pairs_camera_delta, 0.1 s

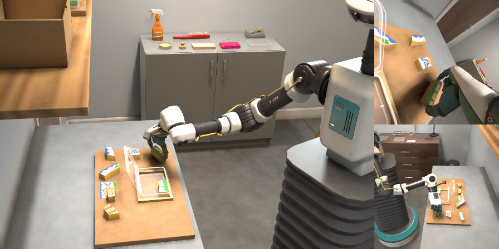R -110 100 1685, 11 80 59, -66 -39 65, 49, tips 15 3 124, 15 92 125, 6 44 68, -10 41 60, -22 40 55. Base. Camera 952, 4 -88 -48

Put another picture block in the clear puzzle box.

position x=-4 y=-5 z=-2 grip=-15 thumb thumb_x=+0 thumb_y=+6 thumb_z=+0 index index_x=+0 index_y=-6 index_z=+0 middle middle_x=+0 middle_y=+0 middle_z=-1 ring ring_x=+0 ring_y=+0 ring_z=+0 little little_x=+0 little_y=+0 little_z=+0 | base forward=+0 left=+0 turn_left=+0.0
